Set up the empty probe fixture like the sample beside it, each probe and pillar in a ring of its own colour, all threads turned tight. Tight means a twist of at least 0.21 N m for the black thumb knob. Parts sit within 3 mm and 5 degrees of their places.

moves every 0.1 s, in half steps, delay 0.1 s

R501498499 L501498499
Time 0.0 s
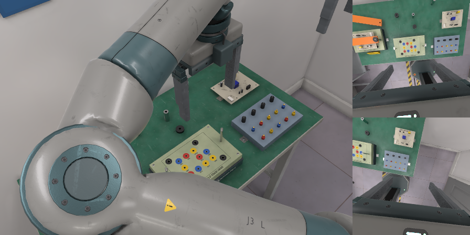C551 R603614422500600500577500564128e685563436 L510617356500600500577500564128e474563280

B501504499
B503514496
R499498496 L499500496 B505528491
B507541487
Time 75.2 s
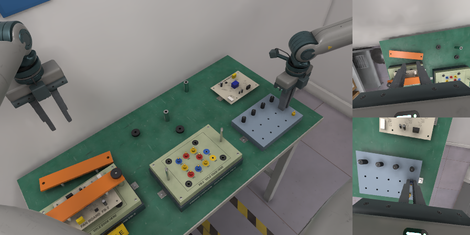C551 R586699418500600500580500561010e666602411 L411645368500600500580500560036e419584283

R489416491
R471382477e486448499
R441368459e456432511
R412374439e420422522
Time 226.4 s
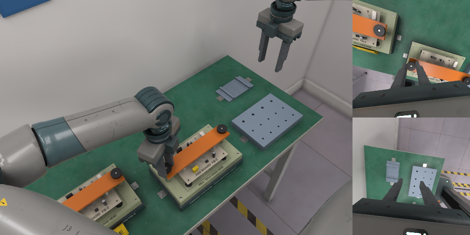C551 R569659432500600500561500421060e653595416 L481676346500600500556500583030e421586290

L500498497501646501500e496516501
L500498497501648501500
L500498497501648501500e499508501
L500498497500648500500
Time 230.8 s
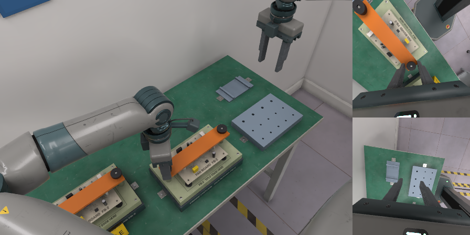C551 R569659432500600500561500421060e653595416 L481677346500600500521500402043e419593290

L501498499500350500500e504482502
L501498499500350500500
L501498499500352500500
L500498497500352500500
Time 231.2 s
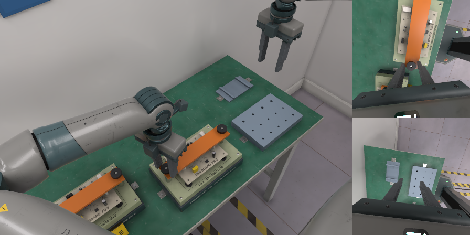C551 R569659432500600500561500421060e653595416 L481677346500600500587500451043e420590290

L500498497500350500500e501490501
L500498497501352499500
L500498497501366499500e503486500
L500498497501386499500
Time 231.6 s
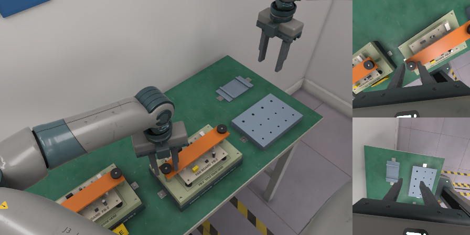C551 R569659432500600500561500421060e653595416 L481676346500600500595500533043e420588290

L499498499500424500500
hold
hold
hold
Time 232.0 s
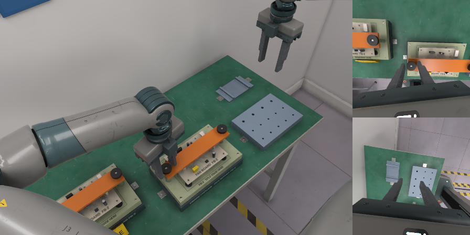C551 R569659432500600500561500421060e653595416 L481676346500600501566500575043e421587290

hold
hold
L500498497500500500460
L502498496500500500460
L502498496500500500469
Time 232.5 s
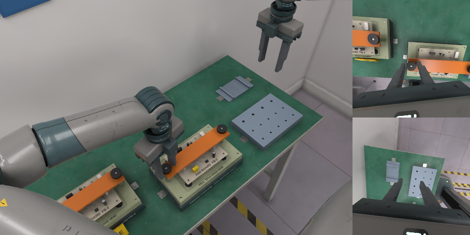C551 R569659432500600500561500421060e653595416 L481676346500600500565500576031e421587290

hold
L502498496500514500500
L502498496500538500500
L502498496500574500500
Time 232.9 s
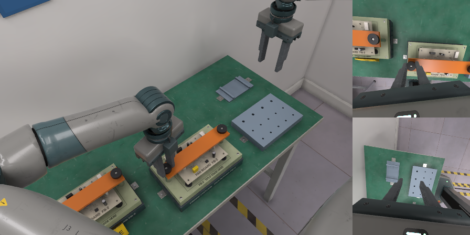C551 R569659432500600500561500421060e653595416 L481676346500600500566500575029e421587290

L502498496501608499500e499510499
L502498496501632499500
L502498496500644500500
L502498496500650500500
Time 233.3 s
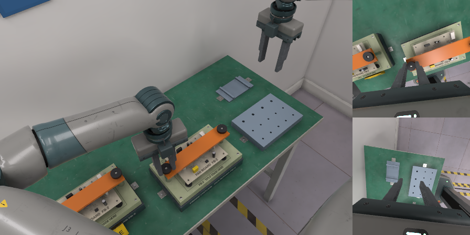C551 R569659432500600500561500421060e653595416 L481676346500600500594500533029e420588290

L500498497500652500500e496518501
L500498497500652500500
L500500497500650500500e499510501
L500500497500650500500
